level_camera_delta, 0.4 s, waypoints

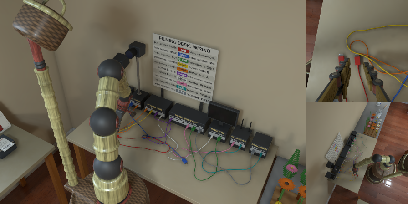R -239 1309 1390, -25 96 9, 35 0 94, 32. Base. Camera 2271, -1 63 78, 100 1 0

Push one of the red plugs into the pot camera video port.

R502572500501495504500 B500500500
